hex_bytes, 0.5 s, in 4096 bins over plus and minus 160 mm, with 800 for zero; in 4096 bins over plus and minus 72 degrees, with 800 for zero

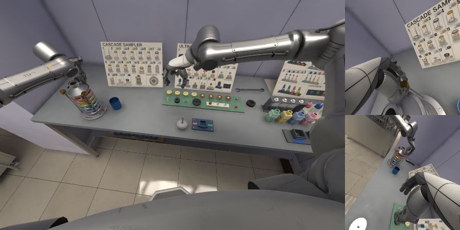R 13 411 480, 0 100 0, -93 0 36, 57, tips 13 14 134, 25 88 136, 7 88 135, -11 44 71. L -513 478 598, 0 100 0, 41 0 -91, 14, tips 16 -35 134, 27 -67 136, 6 -63 134, -11 -47 60. Base. Camera 1483, 0 81 59, 100 0 0

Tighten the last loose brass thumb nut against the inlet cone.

8008008008008008007298008008008008008008008008008008008007FB7F97C38047FE601CB87FA8BD82B81477281D7FD7A581F800800800800800800
